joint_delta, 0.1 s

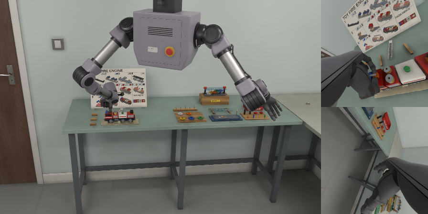R joints -26 41 110 0 -66 6, 321 -551 192, -23 -61 -76, 95 2 -30, 96, tips 15 -12 123, 26 105 124, 5 106 125, -16 106 122, -40 102 103. L joints -46 29 104 -22 -42 85, 200 472 88, 0 0 -100, -70 -71 0, 2, tips 15 -33 108, 22 -56 109, 5 -45 63, -12 -43 55, -28 -41 50. Torso joints 646. Base. Camera -1439 -560 934, 85 35 -39, 38 -92 2

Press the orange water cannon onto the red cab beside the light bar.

R500501500500500501500t500500500i500500500r500500500 L504495496493492505498t501494497i500508495m500500500r500500500l500500500 B500500500
